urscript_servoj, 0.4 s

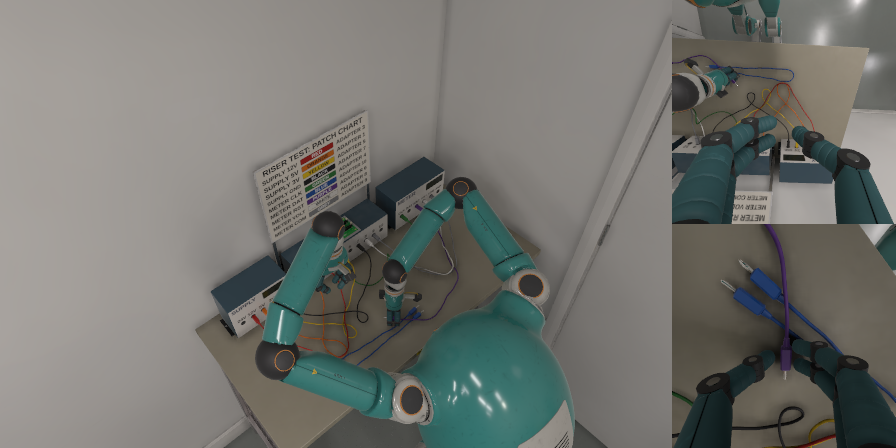R joints 131 44 -103 121 100 -62 -37, 365 -23 868, 0 0 -100, -71 71 0, 19, tips 0 -19 146, 12 17 147, -12 18 147. L joints 156 76 -83 102 132 -110 -23, 372 186 1221, 6 1 -100, 0 100 1, 16, tips 0 17 145, 12 -16 146, -12 -17 147. Torso joints 411. Base. Camera -299 598 2305, 57 -37 -74, -62 -78 -8
servoj([2.2851, 0.7722, -1.7920, 2.1141, 1.7526, -1.0883, -0.6412]) # right
rq_move(217) # right
set_thumb([0.000, -0.019, 0.146]) # right
set_index([0.012, 0.017, 0.147]) # right
set_middle([-0.012, 0.018, 0.147]) # right
servoj([2.7241, 1.3227, -1.4530, 1.7864, 2.2982, -1.9193, -0.4070]) # left
rq_move(222) # left
set_thumb([0.000, 0.017, 0.145]) # left
set_index([0.012, -0.016, 0.146]) # left
set_middle([-0.012, -0.017, 0.147]) # left
set_torso([0.411])
set_base([0.000, 0.000, 0.0000])

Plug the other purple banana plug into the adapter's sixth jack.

servoj([2.2880, 0.7775, -1.8055, 2.1509, 1.6940, -1.0612, -0.5168]) # right
rq_move(216) # right
servoj([2.7241, 1.3218, -1.4531, 1.7850, 2.2977, -1.9195, -0.4076]) # left
set_thumb([0.000, 0.017, 0.146]) # left
set_middle([-0.012, -0.016, 0.146]) # left
set_base([0.000, 0.000, 0.0002])
